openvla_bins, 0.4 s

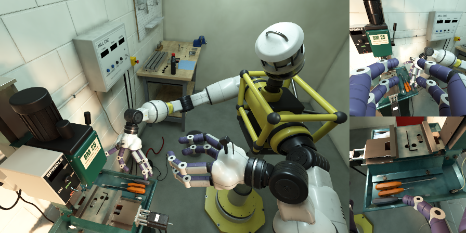R -306 328 1085, -19 98 6, -94 -20 27, 202, tips 29 -158 208, 29 164 206, -29 -4 222, -29 -164 206. L 20 136 662, -81 -9 58, 53 -53 66, 51, tips 29 39 234, 29 -38 234, -29 -38 234, -29 38 234. Camera 1065, 0 -76 -64

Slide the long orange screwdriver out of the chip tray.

111 171 109 131 127 115 255 128 128 128 128 128 128 128 128 128 128 128 128 128 128 128 128 128 128 65 128 128 128 128 128 128 128 128 128 128 128 128
